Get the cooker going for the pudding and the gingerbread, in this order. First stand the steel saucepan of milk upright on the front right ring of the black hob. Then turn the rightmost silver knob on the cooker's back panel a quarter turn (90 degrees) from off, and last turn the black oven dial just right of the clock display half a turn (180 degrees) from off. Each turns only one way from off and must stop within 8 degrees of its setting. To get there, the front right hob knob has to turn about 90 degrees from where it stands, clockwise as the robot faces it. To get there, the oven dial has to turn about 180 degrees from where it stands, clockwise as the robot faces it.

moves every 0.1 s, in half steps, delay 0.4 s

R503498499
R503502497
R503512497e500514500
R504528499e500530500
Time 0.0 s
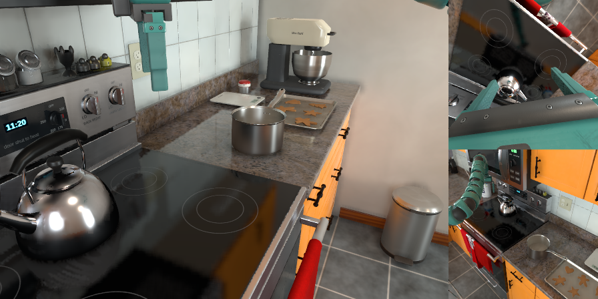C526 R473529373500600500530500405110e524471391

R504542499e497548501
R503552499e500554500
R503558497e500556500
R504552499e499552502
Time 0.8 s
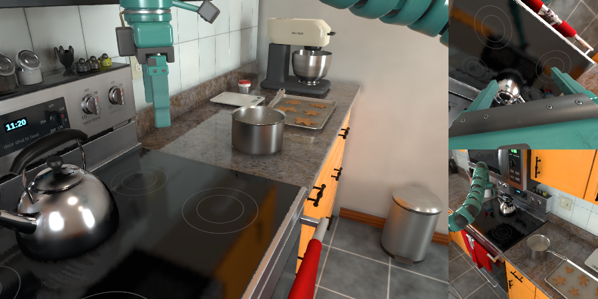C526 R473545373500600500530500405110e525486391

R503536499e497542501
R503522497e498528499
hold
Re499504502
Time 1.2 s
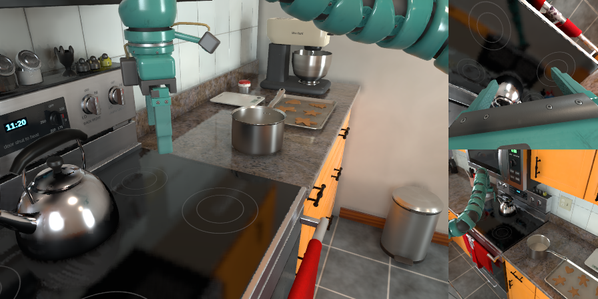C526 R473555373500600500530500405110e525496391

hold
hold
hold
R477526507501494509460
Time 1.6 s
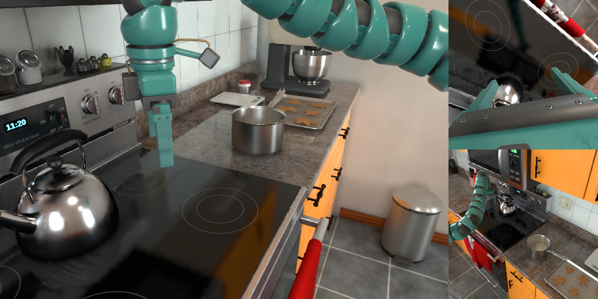C526 R473557373500600500530500405110e524500391

R456548513501486517460
R458546512501486517460
R470530509501490515500
R475522507501492515464
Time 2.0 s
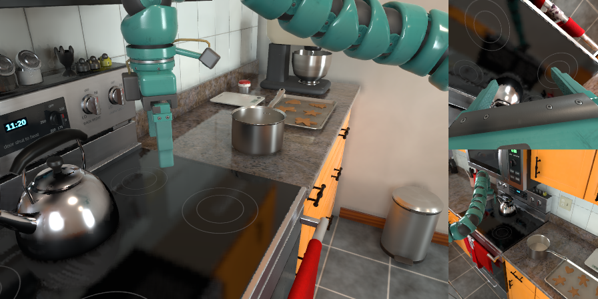C526 R471560374498600500532501405110e524501391

R477522507502492513500
R477524507502494513500
R479526508503494511500e491620455
R474530510504492514500e492618441
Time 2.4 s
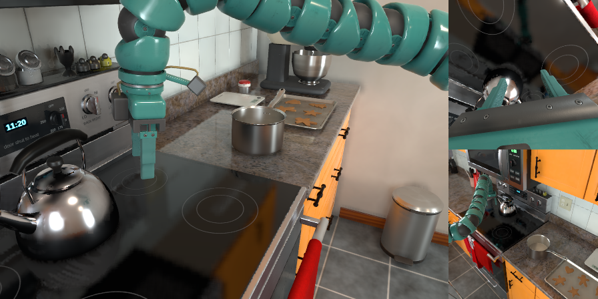C526 R463568376487599500539505408055e524506392

R468540515507492517500e496608436
R466550521508492520500e502598442
R466546521512492523500e507582446
R464532520517490526500e511570440
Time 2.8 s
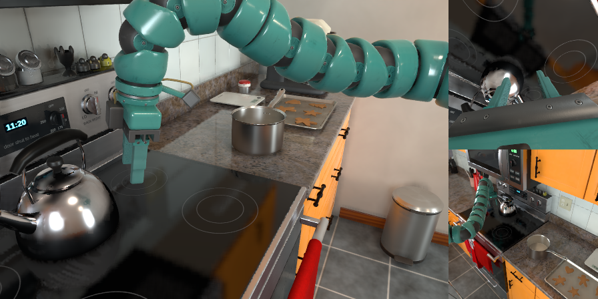C526 R458571377479598500544510411055e523522387

R464524520522490530500e515568433
R468518521526492531500e517566428
R476508522530496531500e518564418
R487494521533498529500e517560415
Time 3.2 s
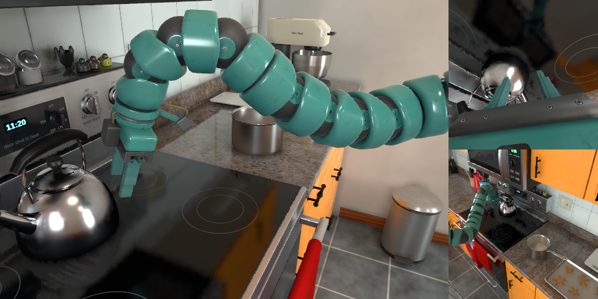C526 R450580381464593505547523415055e525540375

R495486522533502527500e519562420
R502478520534504526500e518560430
R505466516536506526500
R508462513536506526500
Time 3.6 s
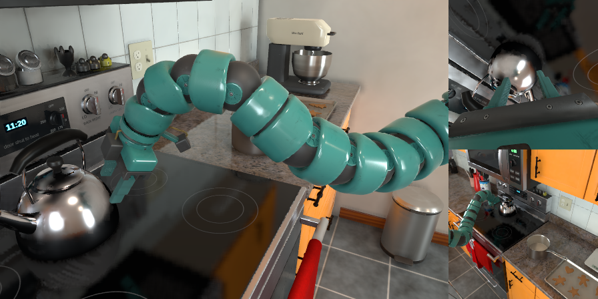C526 R445583386445581520543548423055e529553359

R508462513533506527500
R506462513533506527500
R508460515534508526500
R510462514534508526500
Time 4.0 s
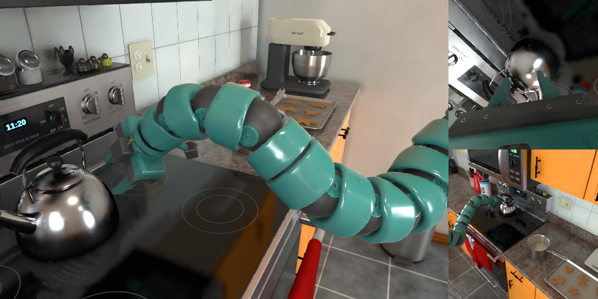C526 R446578391434563540530571436055e534563346

R511460512534506526500
R510458509533506527500
R511460512533506527500
R515460513534506526500
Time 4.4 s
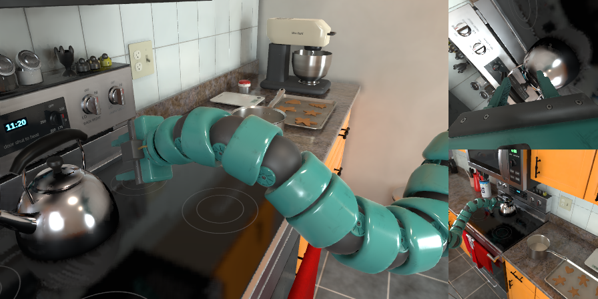C526 R449572395427540555513587453055e540573340

R517458514534506526500
R521458519534504526500
R526460523534504526500
R533462529534502526500
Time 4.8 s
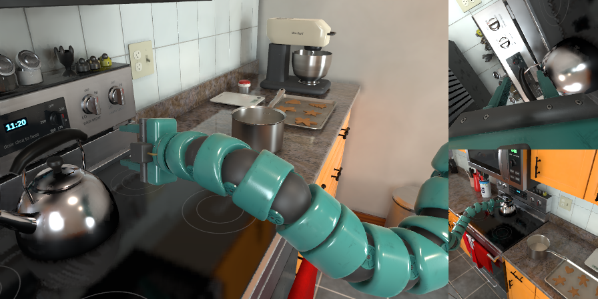C526 R451565399425513565495597475055e545585340

R539462536536502526500
R552464548534500524500
R561466559535498522500
R572472571532496517500
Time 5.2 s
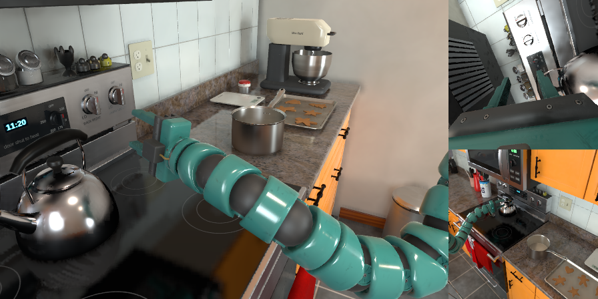C526 R457558404428484567477597499055e550597349

R576478577527494513500
R578488578523492507500
R579490580518492504500
R577496580513490500500
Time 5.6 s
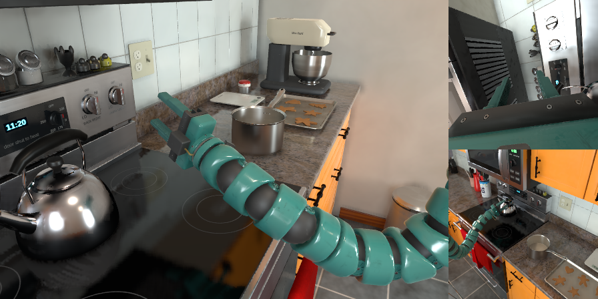C526 R469552417432457560463590522055e560608370

R577500581509490497500
R576504583509490492500
R576506583505490491500e582494564
R577506581503488490500e584486565
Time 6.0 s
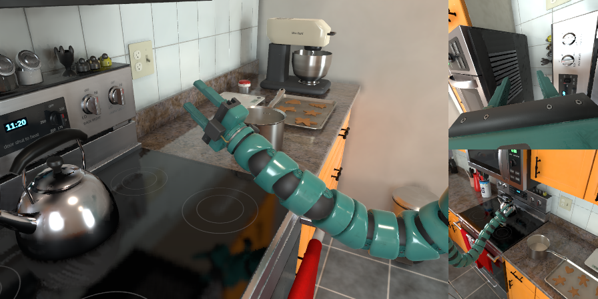C526 R485550435430448549459586531055e578611391

R575506581502488488500e584482565
R574512583500488485500e580480564
R574510583499488485500e572480557
R579510586499488485500
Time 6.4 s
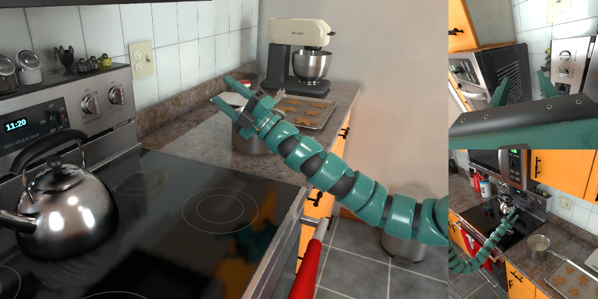C526 R501552453423451541462587532055e596610406

R579516586497488482500
R575516581497486482500
R574516583497488482500
R574516583497488482500
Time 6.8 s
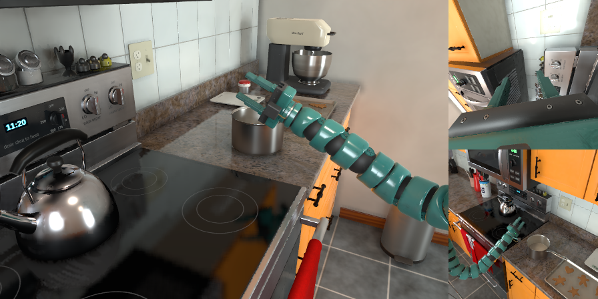C526 R517555471415461535470591528055e612605419

R574514585497488482500
R574516583497488482500
R574516583497490482500
R574522583497490482500
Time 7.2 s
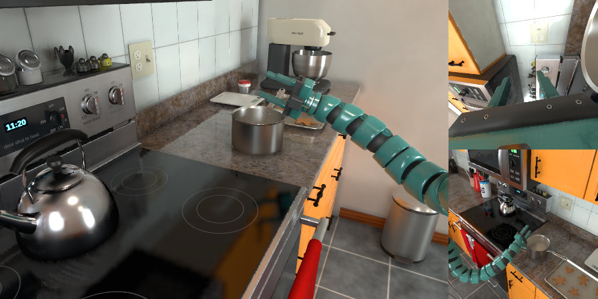C526 R532559489408472527479595524055e623600431

R568528583498490480500
R555542583496494480500
R543560583495500482500e492462563
R524580575495504484500e481478553
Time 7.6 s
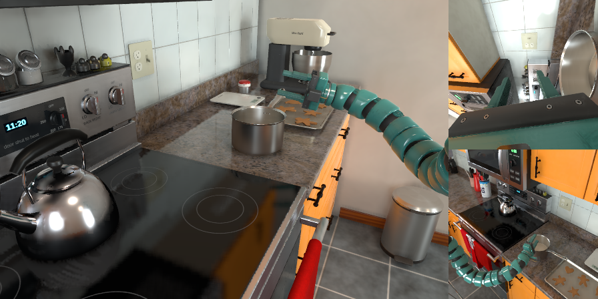C526 R548564507403484519488597521055e630592446

R506588565495506484500e473482544
R492580546496508486500
R491564529497508489500
R491534514
